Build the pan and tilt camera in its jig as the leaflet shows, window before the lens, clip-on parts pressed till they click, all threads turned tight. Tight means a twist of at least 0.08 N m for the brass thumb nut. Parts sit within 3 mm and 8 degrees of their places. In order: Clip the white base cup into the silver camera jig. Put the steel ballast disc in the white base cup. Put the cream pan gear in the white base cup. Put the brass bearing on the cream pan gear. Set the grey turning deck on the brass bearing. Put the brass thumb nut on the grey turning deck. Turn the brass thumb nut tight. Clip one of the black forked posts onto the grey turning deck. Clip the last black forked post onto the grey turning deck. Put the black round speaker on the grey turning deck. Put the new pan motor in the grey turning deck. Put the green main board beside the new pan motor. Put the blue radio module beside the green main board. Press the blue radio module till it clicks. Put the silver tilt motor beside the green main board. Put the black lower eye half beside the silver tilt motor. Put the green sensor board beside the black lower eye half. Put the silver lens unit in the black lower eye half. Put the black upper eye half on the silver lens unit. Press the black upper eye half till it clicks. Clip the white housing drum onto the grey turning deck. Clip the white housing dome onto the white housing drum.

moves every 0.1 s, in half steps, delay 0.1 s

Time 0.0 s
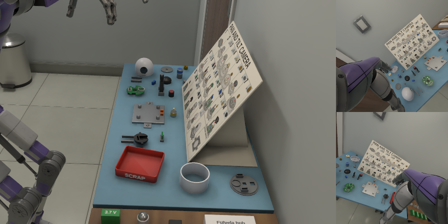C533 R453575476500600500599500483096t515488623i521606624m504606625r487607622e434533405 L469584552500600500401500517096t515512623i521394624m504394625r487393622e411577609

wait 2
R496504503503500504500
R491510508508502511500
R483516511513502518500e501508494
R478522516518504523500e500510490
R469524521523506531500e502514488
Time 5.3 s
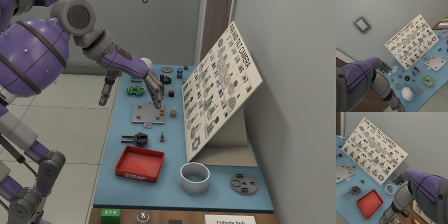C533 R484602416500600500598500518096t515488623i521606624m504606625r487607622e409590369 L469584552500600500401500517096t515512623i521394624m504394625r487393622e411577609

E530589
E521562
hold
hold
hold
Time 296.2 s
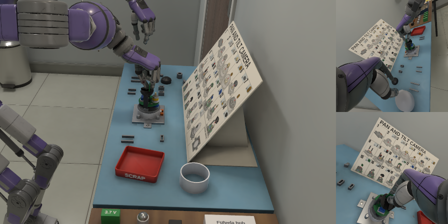C533 R493630484512599504598489486000t515537624i516552626m507545565r490542558e442561416 L481620551500600501429500570014t515474624i516432626m506457574r490460566e409573618

R500512500
R500500500
hold
R500494500
hold
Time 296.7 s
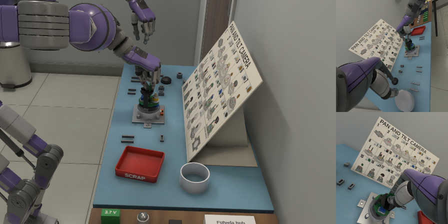C533 R493631484512599504598489486000t514538624i517552626m507545565r490542558e442562416 L481620551500600501429500570014t515474624i516432626m506457574r490460566e409573618

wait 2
R500498500
R500496500t502506498
R500492500
R500490500
R500492500
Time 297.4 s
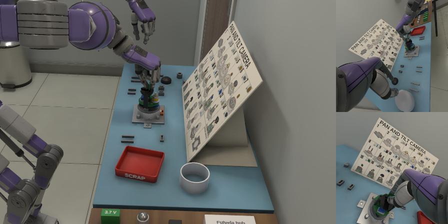C533 R493630484512599504598489487000t514537624i517552626m507545565r490542558e442561416 L481620551500600501429500570014t515474624i516432626m506457574r490460566e409573618

R500494500
hold
hold
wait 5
R500500500498502500500
R498502502498506498500t503507499
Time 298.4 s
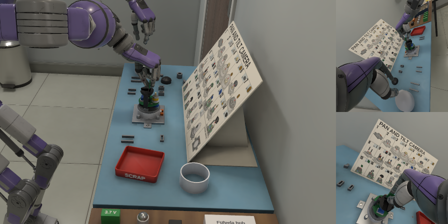C533 R493629484512599504598489486000t514537624i517552626m507545565r490542558e441560416 L481620551500600501429500570014t515474624i516432626m506457574r490460566e409573618

R500504502496510496500
R500506502496510496500
R500506502496508498500
R498508502
R500510500
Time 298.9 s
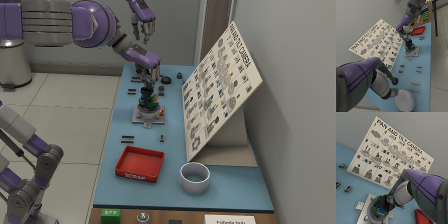C533 R493629484514599501597486480000t515537625i517552626m507545565r490542558e443561419 L481620551500600501429499570014t515474624i516432626m506457574r490460566e409573618

R500510500
R500508500
R500508500
R500510500
R500512500
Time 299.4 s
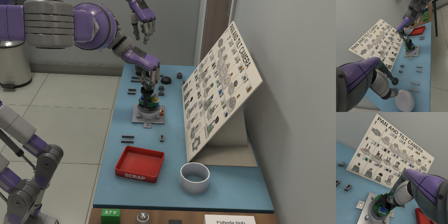C533 R493632484515599500597486480000t515537625i517552626m507545565r490542558e443562419 L481620551500600501429500570014t515474624i516432626m506457574r490460566e409573618

R500498500
hold
hold
hold
hold
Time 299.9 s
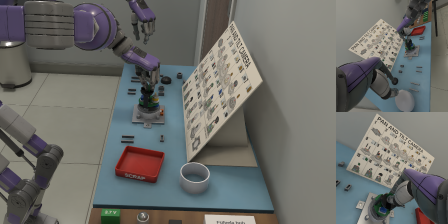C533 R493632484514599500597486480000t516537625i517552626m507545565r490542558e443563419 L481620551500600501429499570014t515474624i516432626m506457574r490460566e409573618

hold
R500496500
R500494500
R500494500
hold
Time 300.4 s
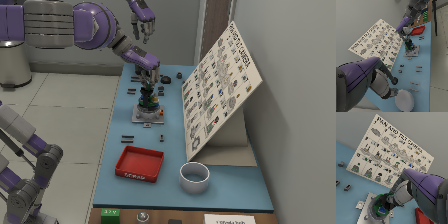C533 R493631484514599500597486480000t516537625i517552626m507545565r490542558e443562419 L481620551500600501429500570014t515474624i516432626m506457574r490460566e409573618

Rt500507498i501493498
hold
hold
hold
hold
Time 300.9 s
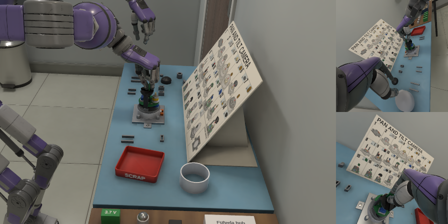C533 R493631484514599500597486480000t515537625i517552626m507545565r490542558e443562419 L481620551500600501429500570014t515474624i516432626m506457574r490460566e409573618

R500500498500496500500
R498500498502492498500
R498502498502488498500
R498502500502490498500
R500500500500494498500
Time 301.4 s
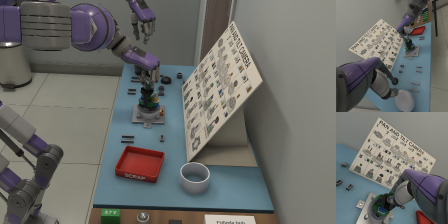C533 R492631484516599502598485486000t515537625i517551626m507545565r490542558e442563417 L481620551500600501429500570014t515474624i516432626m506457574r490460566e409573618

hold
R500500500
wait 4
R502500500502502500500
R502502500502504500500
R502502500502504500500
